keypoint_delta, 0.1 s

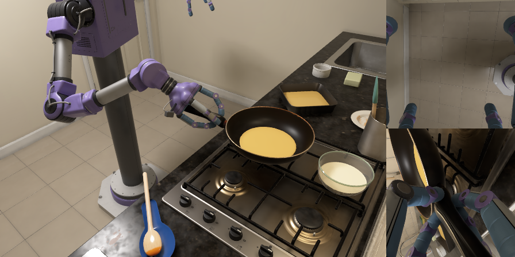R 57 578 844, 78 58 -23, -14 52 85, 24, tips 0 -28 177, 13 2 178, 0 16 178, -32 2 178. L 73 389 1699, 40 92 0, 12 -5 -99, 195, tips 0 110 179, 110 0 179, 0 -110 179, -110 0 179. Camera 710, -2 59 81, 100 3 0

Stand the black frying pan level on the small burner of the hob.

R465506495489501486502485461t499520490i472488480m486465472r548492462 L499500501501501500501500500
